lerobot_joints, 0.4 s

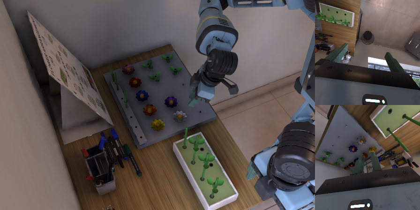R joints 70 51 -76 123 49 -96 100, 412 -248 195, 30 -17 -94, 52 85 1, 21. L joints 119 35 -90 83 -75 103 -130, 501 208 466, 0 0 -100, 0 100 0, 110. Torso joints 508. Base. Camera 812 362 1178, -24 -53 -81, -91 41 -1
{"right_j1.pos": 69.6, "right_j2.pos": 50.6, "right_j3.pos": -75.7, "right_j4.pos": 123.3, "right_j5.pos": 49.1, "right_j6.pos": -95.6, "right_j7.pos": 100.0, "right_grip.pos": 19, "left_j1.pos": 119.2, "left_j2.pos": 34.7, "left_j3.pos": -89.8, "left_j4.pos": 82.8, "left_j5.pos": -75.2, "left_j6.pos": 102.9, "left_j7.pos": -130.1, "left_grip.pos": 100, "t1.pos": 508.4, "forward.pos": 0.0, "left.pos": 0.0, "turn_left.pos": 0.0}

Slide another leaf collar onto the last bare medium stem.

{"right_j1.pos": 66.3, "right_j2.pos": 55.2, "right_j3.pos": -75.5, "right_j4.pos": 116.6, "right_j5.pos": 48.2, "right_j6.pos": -92.6, "right_j7.pos": 108.5, "right_grip.pos": 19, "left_j1.pos": 119.3, "left_j2.pos": 34.7, "left_j3.pos": -89.8, "left_j4.pos": 82.9, "left_j5.pos": -75.1, "left_j6.pos": 103.0, "left_j7.pos": -130.0, "left_grip.pos": 100, "t1.pos": 508.2, "forward.pos": -0.2, "left.pos": -0.2, "turn_left.pos": 0.0}
